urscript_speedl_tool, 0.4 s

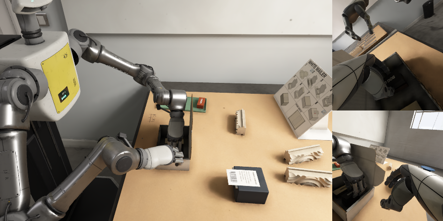R -9 633 610, 19 85 49, 96 -27 11, 43, tips 14 22 134, 25 80 136, 7 80 135, -11 81 131. L 15 750 786, 0 100 0, 7 0 100, 33, tips 14 -26 134, 24 -75 136, 6 -75 135, -12 -75 131. Base. Camera 805, -1 56 83, 100 2 0

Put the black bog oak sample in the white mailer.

speedl(in_tool([0.000, 0.000, 0.000, 0.00, 0.00, 0.00]), a=5) # right
rq_move(150) # right
set_thumb([0.000, 0.000, 0.000]) # right
set_index([0.000, 0.000, 0.000]) # right
set_middle([0.000, 0.000, 0.000]) # right
set_ring([0.000, 0.000, 0.000]) # right
speedl(in_tool([0.000, 0.005, 0.001, 0.00, 0.00, 0.00]), a=5) # left
rq_move(211) # left
set_thumb([-0.003, 0.000, 0.002]) # left
set_index([0.000, 0.000, 0.000]) # left
set_middle([0.000, 0.000, 0.000]) # left
set_ring([0.000, 0.000, 0.000]) # left
set_base([0.000, 0.000, 0.000])
